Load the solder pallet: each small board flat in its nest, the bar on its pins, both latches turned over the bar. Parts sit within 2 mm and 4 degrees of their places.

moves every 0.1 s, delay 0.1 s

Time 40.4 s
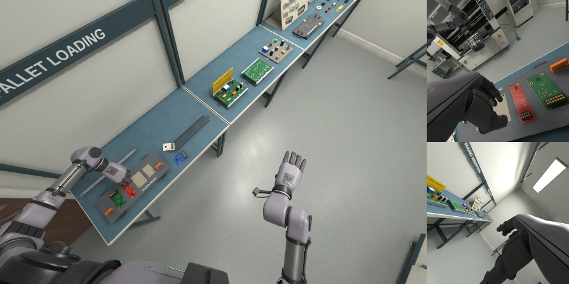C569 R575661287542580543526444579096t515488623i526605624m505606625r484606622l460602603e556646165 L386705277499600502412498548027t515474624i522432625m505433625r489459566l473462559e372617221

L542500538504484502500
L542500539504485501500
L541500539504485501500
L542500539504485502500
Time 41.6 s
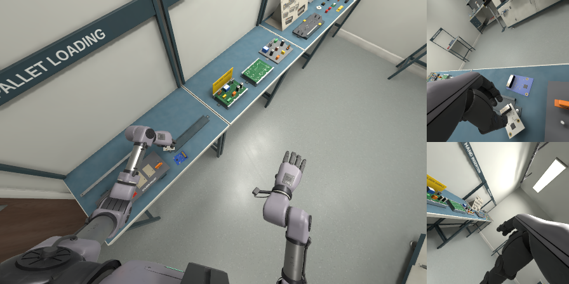C569 R575661287542580543526444579096t515488623i526605624m505606625r484606622l460602603e556646165 L434709325486598511402488484027t515474624i522432625m505433625r489459566l473462559e418645240

L500516501
L499506499
L500501499500499500500
hold
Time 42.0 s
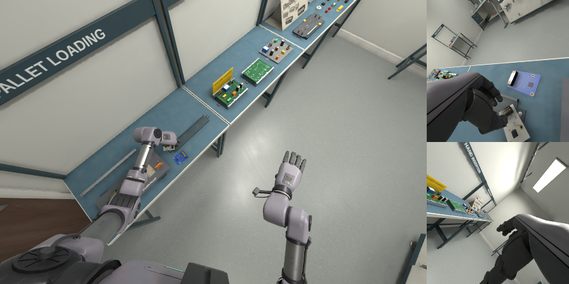C569 R575661287542580543526445579096t515488623i526605624m505606625r484606622l460602603e556646165 L437715328486598512402488482027t515474624i522432625m505433625r489459566l473462559e423646243

L499500500500500500500
hold
hold
hold
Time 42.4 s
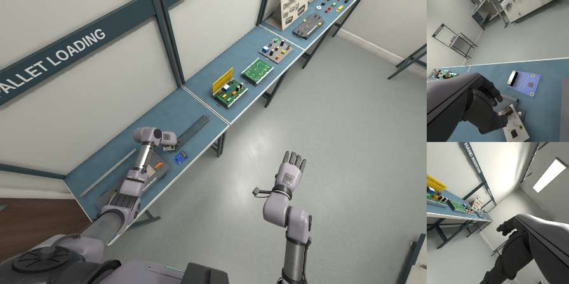C569 R575661287542580543526445579096t515488623i526605624m505606625r484606622l460602603e556646165 L436715328486598512402488482027t515474624i522432625m505433625r489459566l473462559e422646243

L499506501
L498512501t500499500i500501500m500501500
L498515501t500495500i500504500m500504500
L498512502501500501500
L499507502t500495500i500504500m500504500
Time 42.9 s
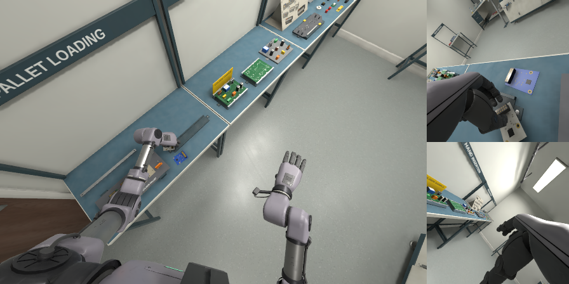C569 R575661287542580543526444579096t515488623i526605624m505606625r484606622l460602603e556646165 L436719328486598512402488482024t515473624i522434625m505434625r489459566l473462559e423645244

L500503500t500496500i500504500m500504500
Lt500496500i500504500m500504500
Lt500496500i500504500m500504500
Lt500496500i500504500m500504500
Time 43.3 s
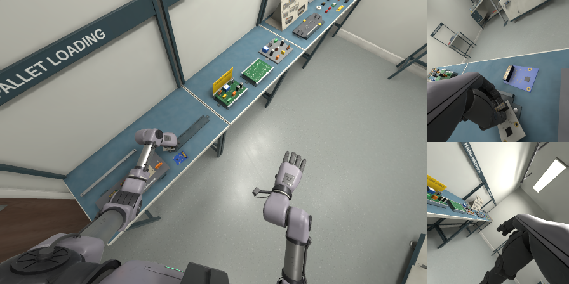C569 R575661287542580543526445579096t515488623i526605624m505606625r484606622l460602603e556646165 L435721328485598513403487482013t515467624i522439625m505439625r489459566l473462559e424645245

Lt500501500i500505500m500499500
Lt501490497i500504499m500504498
Lt502479492i499508497m500509496r500500497l500500498
Lt503471487i499512494m500512494
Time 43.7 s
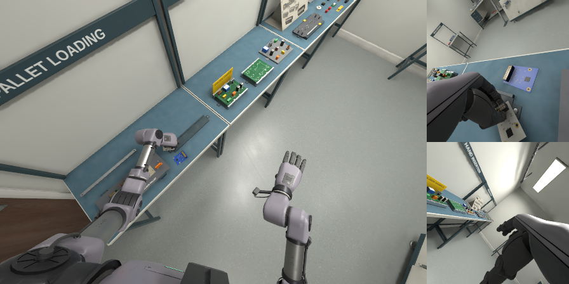C569 R575661287542580543526445579096t515488623i526605624m505606625r484606622l460602603e556646165 L435721328485598513403487482010t515466625i521442626m505441625r489459566l473462559e424645245

Lt503473488m500512494r500500497l500500497
Li499514495m500513494r500500497
Li499514495l500500498
L500498501r500500497l500500498
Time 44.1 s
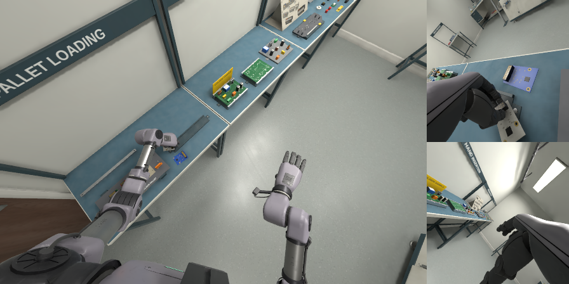C569 R575661287542580543526445579096t515488623i526605624m505606625r484606622l460602603e556646165 L435721328485598513403487482007t515463624i522441625m505441625r489459562l473462556e424645245

L500489501
L500478500r500499497l500499498
L498464498500497499500
L495458496499491499500
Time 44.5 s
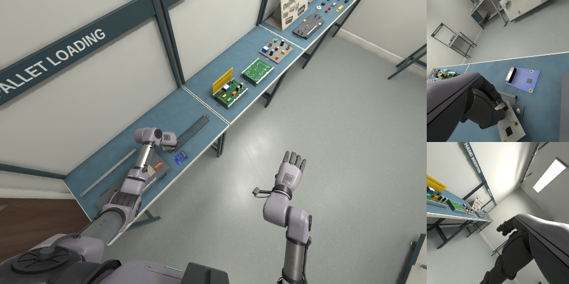C569 R575661287542580543526445579096t515488623i526605624m505606625r484606622l460602603e556646165 L436717328485598513403487482007t515463624i522441625m505441625r488459558l473462554e423646243

L490467491499483498500r500499498l500499498
L487485487499476498500
L484498483499469497500
L482500482499465496500
